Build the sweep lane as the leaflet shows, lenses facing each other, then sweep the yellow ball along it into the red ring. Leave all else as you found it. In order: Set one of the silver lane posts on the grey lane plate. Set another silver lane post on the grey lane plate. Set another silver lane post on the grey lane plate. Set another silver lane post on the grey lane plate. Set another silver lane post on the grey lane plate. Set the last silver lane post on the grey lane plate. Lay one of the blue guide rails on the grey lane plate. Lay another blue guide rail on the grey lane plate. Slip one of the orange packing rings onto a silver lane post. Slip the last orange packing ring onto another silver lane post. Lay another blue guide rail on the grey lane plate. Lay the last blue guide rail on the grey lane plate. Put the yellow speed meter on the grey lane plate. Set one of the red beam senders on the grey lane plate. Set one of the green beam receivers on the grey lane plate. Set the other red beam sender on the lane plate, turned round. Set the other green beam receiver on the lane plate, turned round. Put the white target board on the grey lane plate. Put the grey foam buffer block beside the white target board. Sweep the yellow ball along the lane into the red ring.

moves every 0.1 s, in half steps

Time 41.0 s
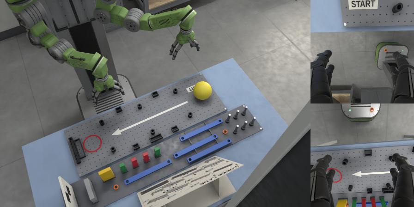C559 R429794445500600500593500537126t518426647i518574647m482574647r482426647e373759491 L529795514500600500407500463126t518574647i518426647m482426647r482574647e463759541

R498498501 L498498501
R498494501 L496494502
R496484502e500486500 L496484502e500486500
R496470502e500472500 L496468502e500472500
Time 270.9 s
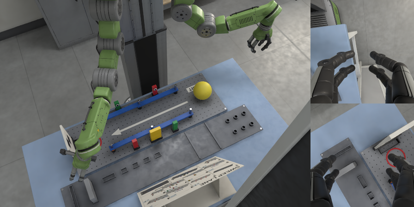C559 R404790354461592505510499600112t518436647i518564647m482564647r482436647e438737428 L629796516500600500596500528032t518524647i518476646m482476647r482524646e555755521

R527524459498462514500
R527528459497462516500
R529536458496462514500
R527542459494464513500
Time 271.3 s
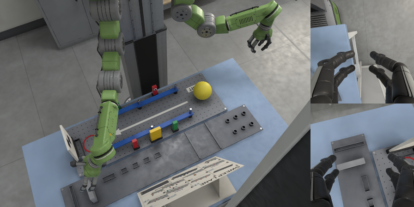C559 R411798343451586490478499598112t518436647i518564647m482564647r482436647e443740427 L629796516500600500596500528032t518524647i518476646m482476647r482524646e555755521

R523546462495468511500
R520552469496472509500
R512550481495478507500
R506548492494484504500
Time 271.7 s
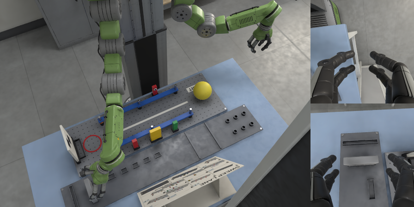C559 R415808337448583479461499592112t518436647i518564647m482564647r482436647e446743426 L629796516500600500596500528032t518524647i518476646m482476647r482524646e555755521

R501536498495492502500
R499526502
hold
R499502502500498500500
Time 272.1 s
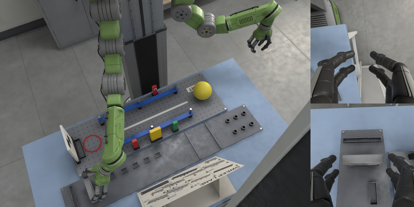C559 R415813336448582476459500591112t518436647i518564647m482564647r482436647e446745427 L629796516500600500596500528032t518524647i518476646m482476647r482524646e555755521

R498500504
R498500504500500500500
R497500501
R497510501
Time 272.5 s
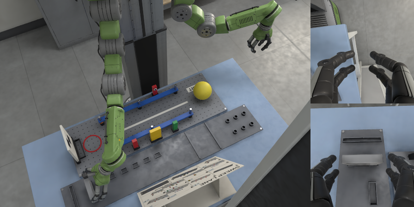C559 R415813336448582476458500591112t518436647i518564647m482564647r482436647e446745427 L629796516500600500596500528032t518524647i518476646m482476647r482524646e555755521

R497524501
R497532503
R499526502
R501514503
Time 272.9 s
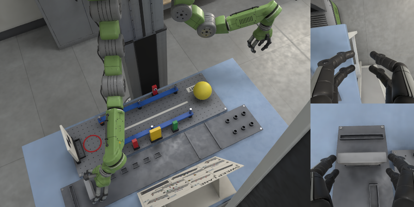C559 R415820336448582476458499591112t518436647i518564647m482564647r482436647e446745425 L629796516500600500596500528032t518524647i518476646m482476647r482524646e555755521

hold
R499500502
Rt500504500i500499500m500498500r500502500
Rt500509500i500493500m500492500r500508500
Rt500512500i500490500m500489500r500512500
